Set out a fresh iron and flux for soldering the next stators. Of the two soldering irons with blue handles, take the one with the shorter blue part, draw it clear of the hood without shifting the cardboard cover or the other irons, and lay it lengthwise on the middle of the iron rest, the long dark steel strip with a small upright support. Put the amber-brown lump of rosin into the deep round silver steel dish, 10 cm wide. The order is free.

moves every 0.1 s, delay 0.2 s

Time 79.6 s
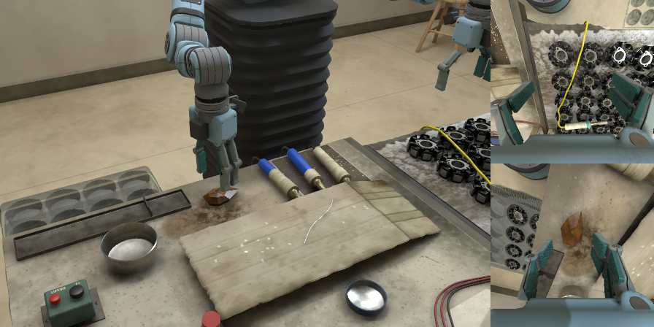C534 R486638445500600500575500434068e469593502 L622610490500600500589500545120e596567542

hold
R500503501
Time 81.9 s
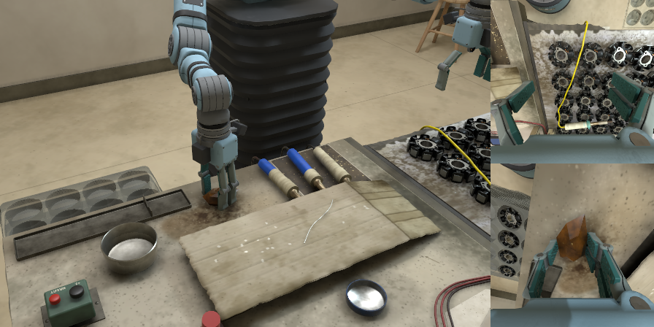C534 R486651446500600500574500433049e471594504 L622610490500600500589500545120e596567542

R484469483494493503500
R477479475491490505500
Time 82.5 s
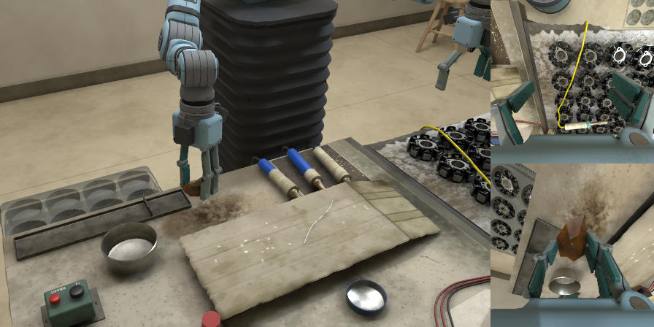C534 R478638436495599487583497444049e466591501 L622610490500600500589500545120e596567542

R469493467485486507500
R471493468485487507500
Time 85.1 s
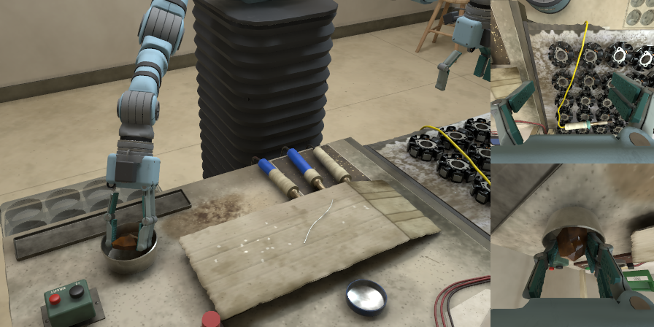C534 R449645404492581442599500487049e457583496 L622610490500600500589500545120e596567542

hold
hold
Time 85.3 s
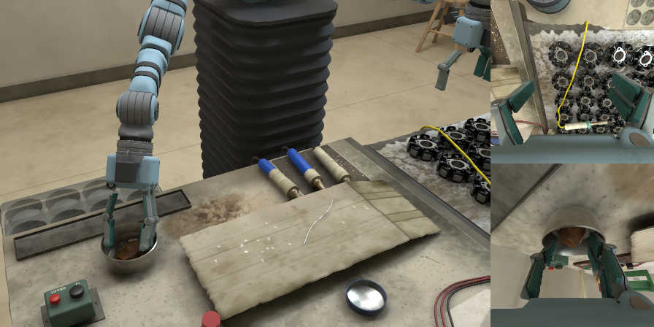C534 R449645404493581442599500487057e457582496 L622610490500600500589500545120e596567542

hold
R500489500
R501478501
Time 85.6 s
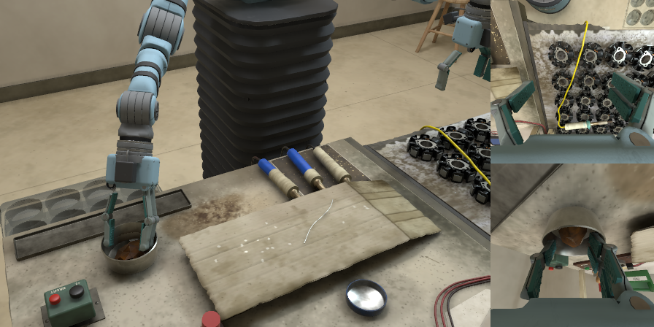C534 R449645404493581442599500487057e457582496 L622610490500600500589500545120e596567542

R508471506501498500500
R517471513503496500500
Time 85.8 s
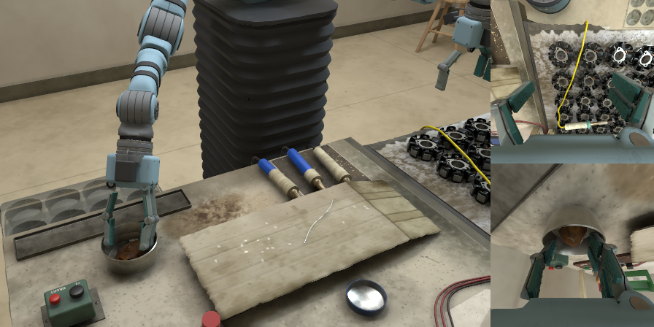C534 R449643404493581442599500487057e456583496 L622610490500600500589500545120e596567542

R530482522504493500500
R540495528506490499500
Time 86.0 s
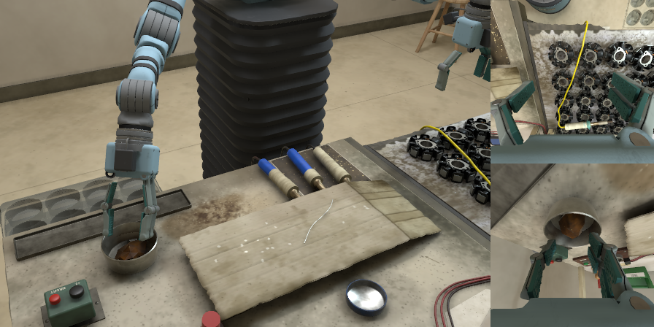C534 R450637405493581442599500488057e454585499 L622610490500600500589500545120e596567542

R545502531506488499500
R545503531507488499500
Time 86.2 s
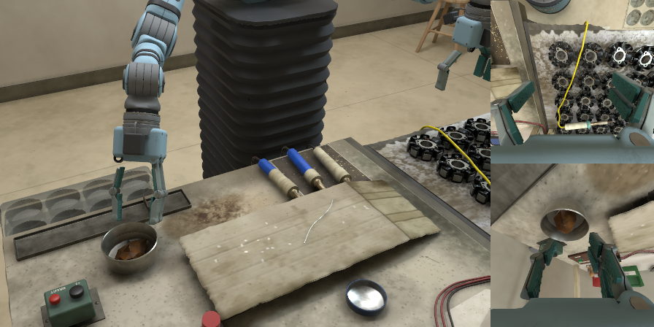C534 R456632409495582444600501492057e452588501 L622610490500600500589500545120e596566542

R545504531507488499500
R546503532507488499500
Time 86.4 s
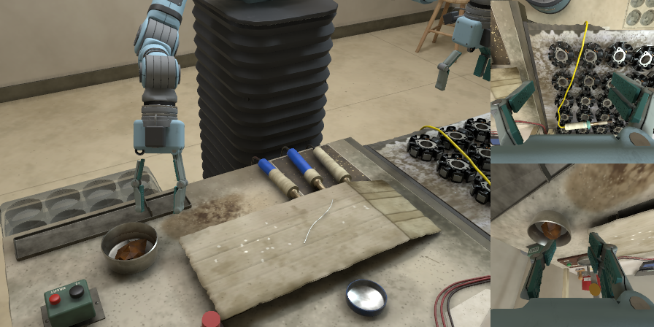C534 R465633416500585447600501501057e453592505 L622610491500600500589500545120e596567542

R545503532507489500500
R545503532507489500500
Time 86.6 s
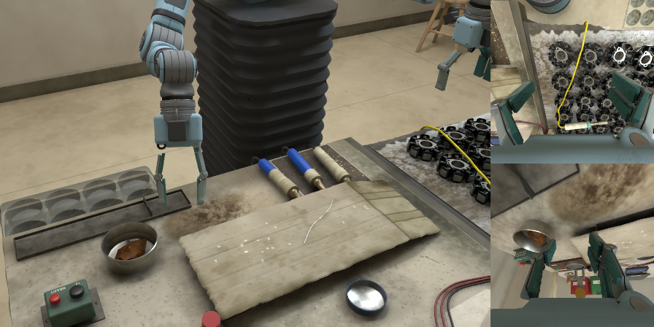C534 R475633422504587451600500509057e455596507 L622610490500600500589500545120e596567542

R545503532507488499500
R546503532507488499500
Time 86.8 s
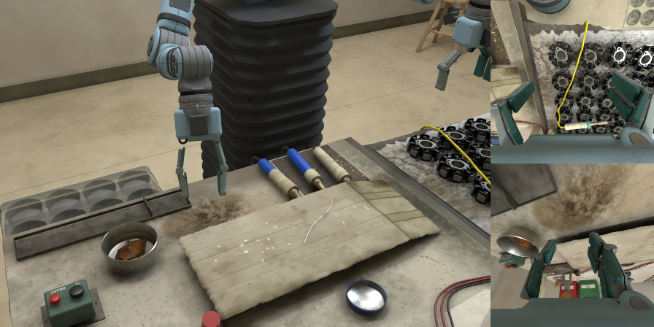C534 R484634429508589455599500517057e459599509 L622610490500600500589500545120e596567542

R545503532507488499500
R545502532507488499500
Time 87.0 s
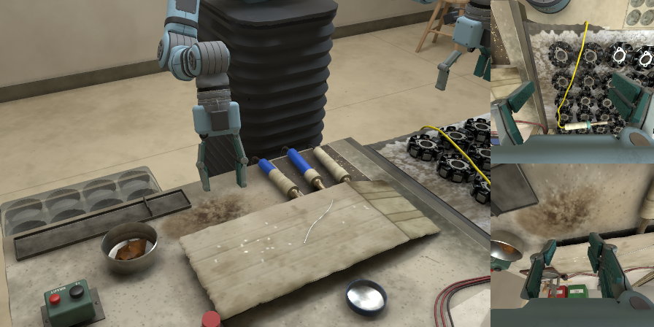C534 R493634436511591460597499525057e464601511 L622610490500600500589500545120e596567542

R544502531507489499500
R541502529507490499500
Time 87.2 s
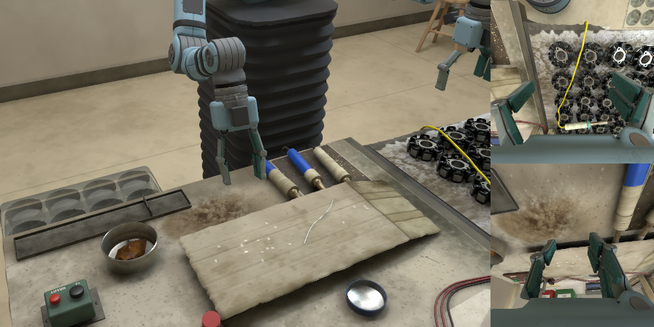C534 R503635442515592465594497533057e471603514 L622610490500600500589500545120e596567542

R532501523505492499500
R522501516504494499500
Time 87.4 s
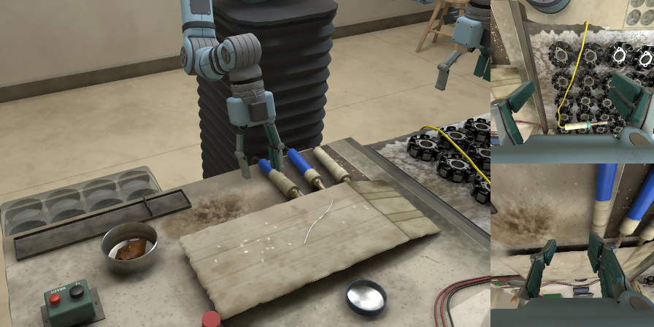C534 R512636449518594470592496540057e477604516 L622610490500600500589500545120e596567542

R512501508
hold
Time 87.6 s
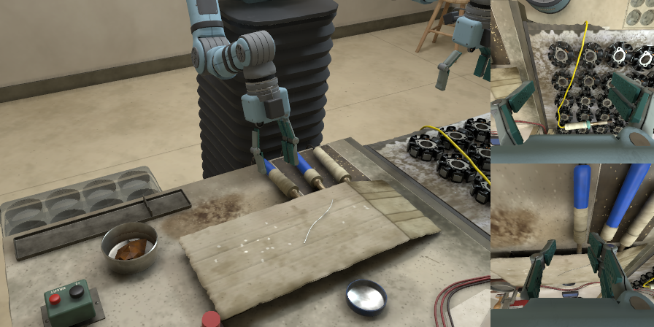C534 R519636454519595474589494545057e483605518 L622610491500600500589500545120e596567542

hold
hold
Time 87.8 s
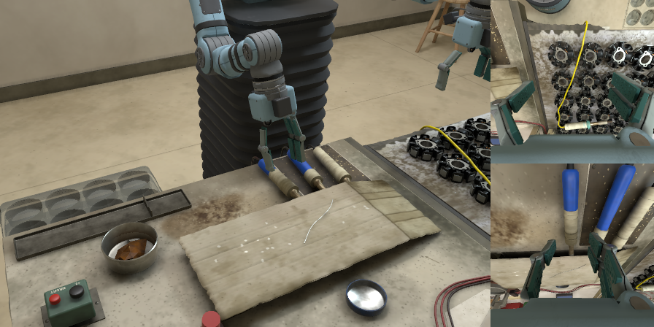C534 R522636456520595477588493547057e485605519 L622610491500600500589500545120e596567542

R500509500500500500489
R500519500
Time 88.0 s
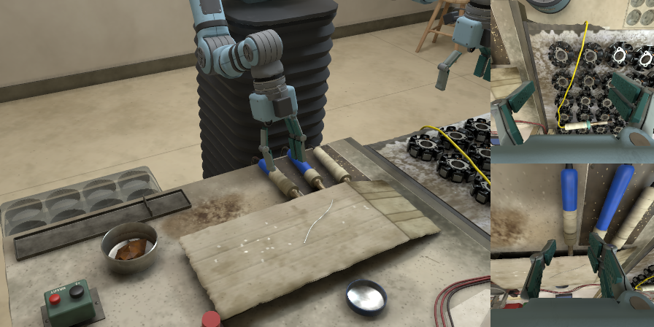C534 R522636456521595477588492547057e485605519 L622610490500600500589500545120e596567542

R500524500
R500523500
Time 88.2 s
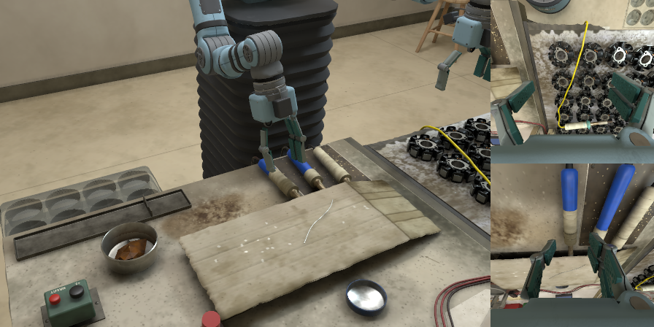C534 R522638456521595477588492547057e485605519 L622610490500600500589500545120e596567542

R499521501
R499516501
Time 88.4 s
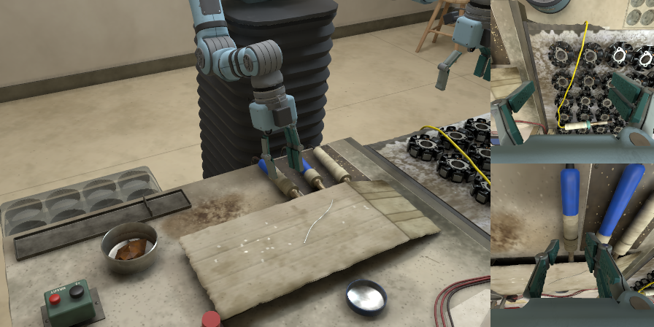C534 R522643456520595477588492547046e485606520 L622610490500600500589500545120e596567542

R500509501
R500503500
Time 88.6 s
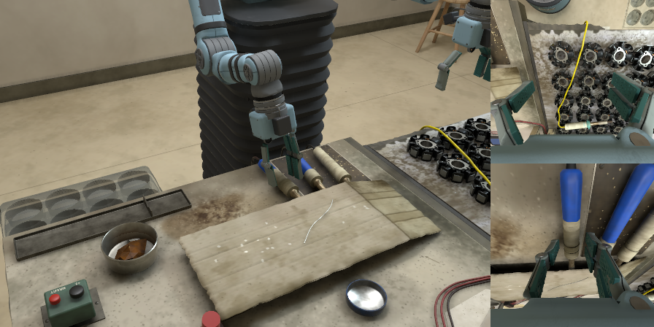C534 R522647456520595477588492547046e484606521 L622610490500600500589500545120e596567542

hold
hold
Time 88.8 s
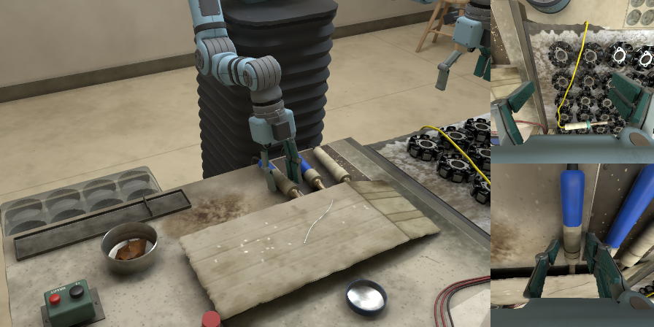C534 R522650456521595477588492547046e484607522 L622610490500600500589500545120e596567542

R500500500500500500469
hold
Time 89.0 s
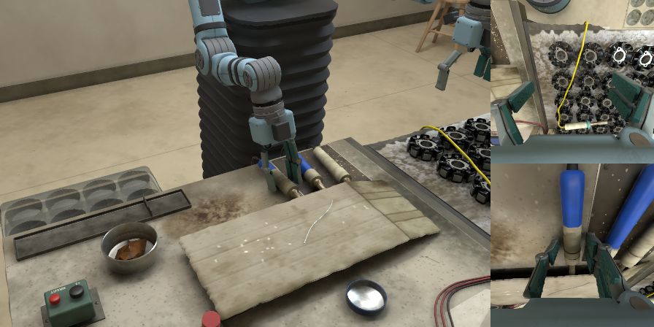C534 R522650456521595477588492547046e484607522 L622610490500600500589500545120e596567542

hold
hold
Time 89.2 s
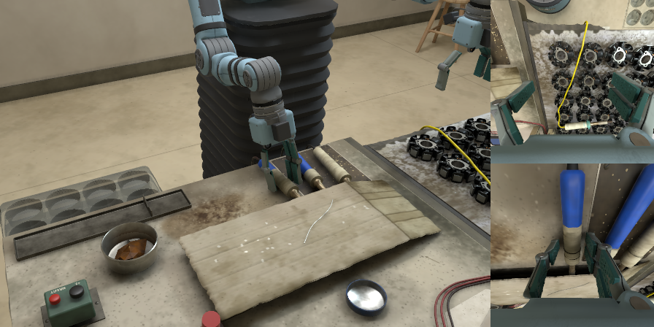C534 R522650456521595477588492547042e484607522 L622610490500600500589500545120e596567542

hold
hold
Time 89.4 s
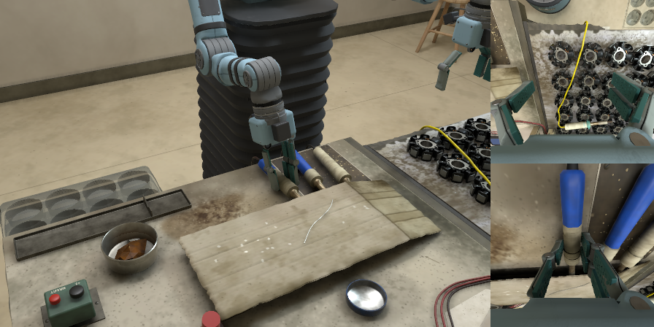C534 R522650456521595477588492547030e484607522 L622610490500600500589500545120e596567542

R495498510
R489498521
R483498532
